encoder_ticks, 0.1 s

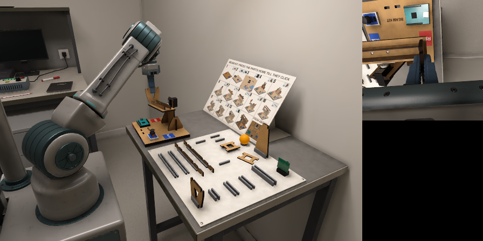R joints -27 55 55 64 -46 91 -104, 449 461 1025, 0 -20 -98, 2 98 -20, 5. Torso joints 526. Base. Camera 123 -554 1370, 38 82 -43, 90 -43 -1
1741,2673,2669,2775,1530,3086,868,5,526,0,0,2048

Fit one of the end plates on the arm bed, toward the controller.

1744,2674,2667,2785,1529,3078,871,0,526,0,0,2048
